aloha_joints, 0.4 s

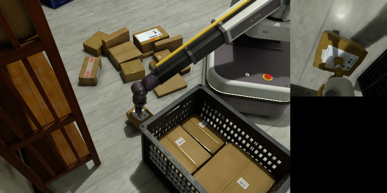R joints 56 61 143 155 0 -61 -56, 431 -564 80, 0 0 -100, 0 100 0, 0. Torso joints 149. Camera 1126 -390 1117, -61 -13 -78, -20 98 -1
[0.977, 1.066, 0.143, 0.155, 0.000, -1.066, -0.977, 0.00, 0.149]

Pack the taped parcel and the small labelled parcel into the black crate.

[0.969, 1.165, 0.124, 0.135, 0.000, -1.165, -0.970, 0.00, 0.149]
